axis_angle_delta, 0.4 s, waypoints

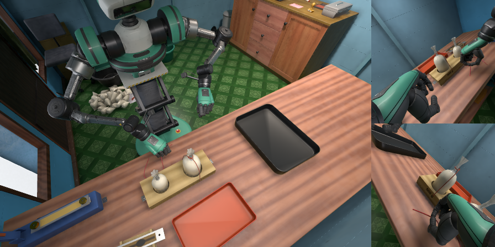R 516 -101 50, 5 13 -99, 89 45 11, 0, tips 18 39 107, 19 50 108, 7 44 67, -10 40 60, -21 39 54. L 467 125 142, 16 -28 -95, -91 33 -25, 4, tips 18 -33 107, 18 -61 108, 6 -43 74, -10 -40 66, -21 -39 59. Base. Camera 931 -163 796, -55 25 -80, 48 88 -5

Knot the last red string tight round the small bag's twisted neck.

right position: 2.8 -5.2 8.2; rotation: 0.56 -0.60 0.57 7.4; thumb: 0.1 0.8 -0.4; index: 0.2 -0.8 -0.6; middle: 0.0 0.0 -0.4; ring: 0.0 0.1 -0.3; little: 0.0 0.1 -0.2
left position: 0.0 1.2 -0.5; rotation: 0.37 0.93 0.00 0.8; gripper: 0.4; index: 0.0 0.0 0.0; middle: 0.0 0.0 0.1; ring: 0.0 0.0 0.0; little: 0.0 0.0 0.0
base: 0.0 0.0 0.0
